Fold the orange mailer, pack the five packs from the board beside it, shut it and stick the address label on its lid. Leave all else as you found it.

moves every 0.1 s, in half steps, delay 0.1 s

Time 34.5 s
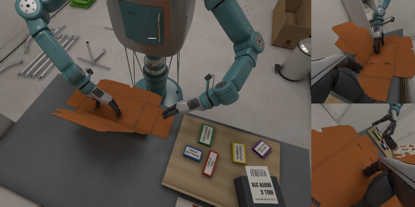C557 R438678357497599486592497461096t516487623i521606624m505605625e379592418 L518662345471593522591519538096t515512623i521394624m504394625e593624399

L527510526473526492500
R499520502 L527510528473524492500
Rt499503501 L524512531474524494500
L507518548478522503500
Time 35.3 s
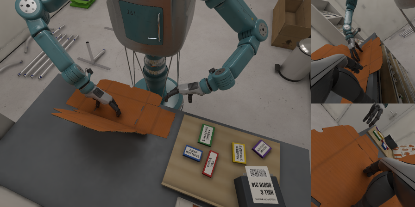C557 R438678357497599486592497461096t515488623i521606624m504606625e379592418 L520669365468595499595532502096t515512623i521394624m504394625e602622416

L448530583500504533500
Rt500502501 L448532583500506535500
L448534583500504535500
L442538576502502533500
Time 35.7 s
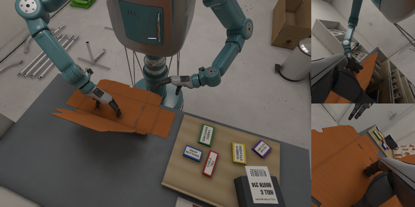C557 R438678357497599486592497461096t515488623i521606624m504606625e379592418 L506676385442582500582558499096t515512623i521394624m504394625e592632437

Rm499503501 L436546565501498531500
L430554552499496531500
L428560542499494529500
Rt500503501 L435570522500494525500
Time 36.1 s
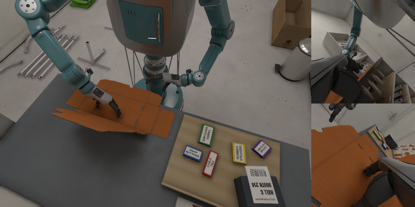C557 R438678357497599486592497461096t515488623i521606624m504607625e379592418 L493684397427568499568573500096t515512623i521394624m504394625e581638447

Rm499501501 L447578501500494518500e424538473
L454560462500498510500e448532439
Rm500501501 L462530429e466524426
L480486445500494492500e496506474
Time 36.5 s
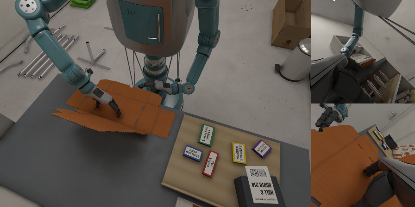C557 R438678356497599486592497460096t515488623i521606624m502608626e379592418 L481698391419558496558581502096t515512623i521394624m505395626e563648438

Rm501500500 L495446481503486485500e529484534
L501432498505482476500e550474552
Rm503499500 L500436498505480470500m498497499
Rt501502501 L499444496505480470500m498496499
